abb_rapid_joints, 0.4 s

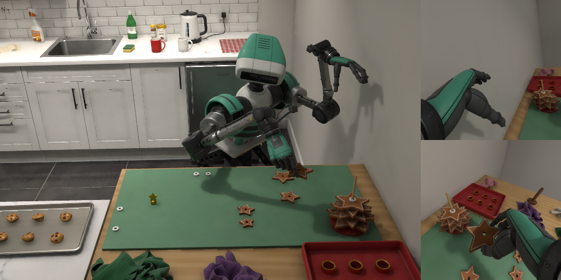R joints 103 70 -55 94 69 -88 67, 593 -395 213, 27 33 -90, 76 -65 -1, 34, tips 15 14 124, 15 81 125, 6 45 63, -10 42 56, -22 42 51. L joints 94 -8 -16 102 10 -108 38, 546 3 391, 51 -38 -77, -84 -6 -53, 96, tips 15 12 123, 21 -106 124, 4 -106 125, -12 -107 122, -28 -104 102. Torso joints 167. Base. Camera 1372 -1541 1093, -63 60 -49, 70 71 -3
T_ROB_R: MoveAbsJ [103.2,70.0,-55.1,94.1,69.2,-87.8,67.0], vmax, fine, tool0;
T_ROB_R: g_MoveTo 33.8;
T_ROB_R: Set_thumb [15.4,14.4,124.3];
T_ROB_R: Set_index [14.5,81.5,125.4];
T_ROB_R: Set_middle [6.2,45.0,63.0];
T_ROB_R: Set_ring [-10.4,41.9,56.1];
T_ROB_R: Set_little [-21.9,41.6,51.1];
T_ROB_L: MoveAbsJ [94.4,-8.4,-16.2,101.6,9.9,-107.9,37.6], vmax, fine, tool0;
T_ROB_L: g_MoveTo 96.0;
T_ROB_L: Set_thumb [15.2,12.0,123.1];
T_ROB_L: Set_index [21.1,-105.7,124.2];
T_ROB_L: Set_middle [4.0,-106.3,125.3];
T_ROB_L: Set_ring [-12.5,-106.9,121.5];
T_ROB_L: Set_little [-28.1,-104.4,102.2];
Set_torso [167.5];
Set_base [0.0,0.0,0.0];

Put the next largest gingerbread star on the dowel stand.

T_ROB_R: MoveAbsJ [113.3,40.8,-61.9,66.8,45.2,-98.3,84.8], vmax, fine, tool0;
T_ROB_R: g_MoveTo 18.3;
T_ROB_R: Set_thumb [16.1,31.9,121.5];
T_ROB_R: Set_index [16.2,63.2,123.3];
T_ROB_R: Set_middle [6.3,45.0,63.0];
T_ROB_R: Set_ring [-10.7,42.2,55.9];
T_ROB_R: Set_little [-21.4,41.6,51.0];
T_ROB_L: MoveAbsJ [94.4,-8.4,-16.2,101.7,9.9,-108.0,37.6], vmax, fine, tool0;
T_ROB_L: Set_thumb [15.1,12.0,123.1];
